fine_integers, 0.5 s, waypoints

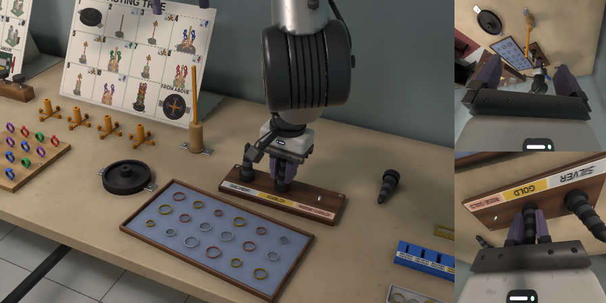R 123 -270 61, -1 0 -100, 20 98 0, 20. L 279 14 319, -20 -18 -96, 67 -74 0, 94. Base. Camera -669 -430 670, 77 27 -57, 34 -94 0
12343,-26998,6054,-3168,-31184,13,2049,27917,1368,31933,28171,10885,-3867,9400,0,0,0

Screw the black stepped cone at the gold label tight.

12301,-26903,5951,-11590,-29189,115,0,27905,1325,31928,28168,10882,-3861,9400,-7,11,-2
